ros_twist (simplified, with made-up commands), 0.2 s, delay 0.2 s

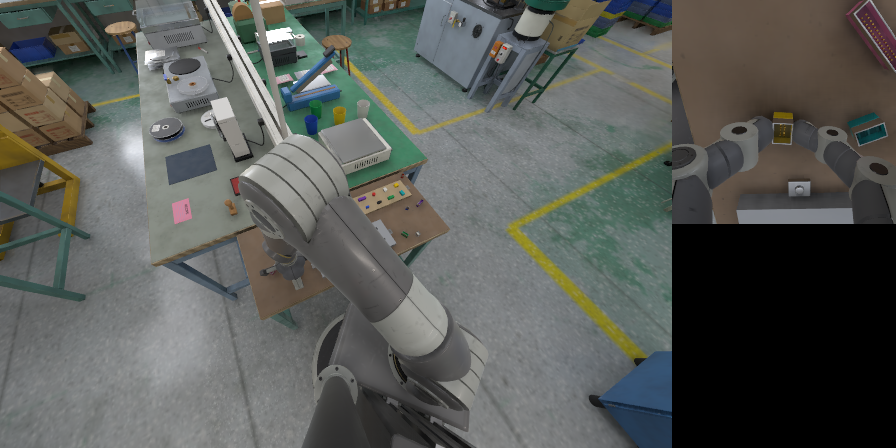R 199 416 27, 0 0 -100, 76 65 0, 12, tips 0 -20 175, 30 114 166, 0 15 177, -30 114 166. Base. Head 20 60. Camera 3 180 884, 47 17 -87, 34 -94 0

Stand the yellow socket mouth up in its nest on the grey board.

twist: {linear: {x: 0.082, y: -0.088, z: 0.068}, angular: {x: 0.06, y: 0.02, z: 0.07}}
gripper: {position: 0.000}
thumb: {thumb_x: 0.000, thumb_y: 0.000, thumb_z: 0.000}
index: {index_x: 0.000, index_y: -0.023, index_z: 0.012}
middle: {middle_x: 0.000, middle_y: 0.000, middle_z: 0.000}
ring: {ring_x: 0.000, ring_y: -0.021, ring_z: 0.012}
cmd_vel: {linear: {x: 0.000, y: 0.000}, angular: {z: 0.00}}
head: {pan: 0.00, tilt: 0.00}
